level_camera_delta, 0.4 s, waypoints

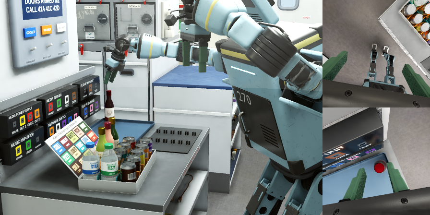R -260 415 2180, -38 91 17, 43 0 90, 42. L 95 204 1310, 0 100 0, -33 0 94, 110. Base. Camera 639, 0 25 97, 100 0 0

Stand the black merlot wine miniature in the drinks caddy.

R497567505500501501500 L500500499 B500500500
